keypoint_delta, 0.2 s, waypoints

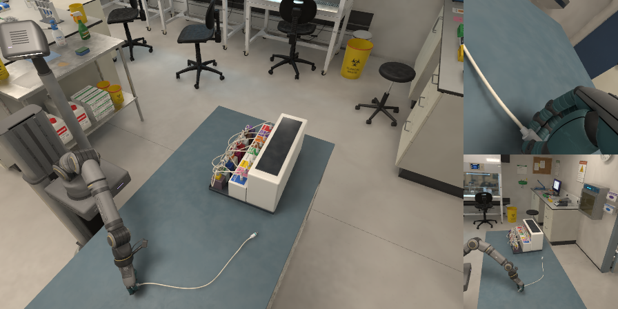R -373 1105 372, 0 100 0, 21 0 -98, 9, tips 13 28 104, 20 50 105, 5 49 105. Base. Camera 1977, -1 72 69, 100 1 0

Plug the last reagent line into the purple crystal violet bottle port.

R504461502504501492501501509t502516494i499493498m500492497 B500500500
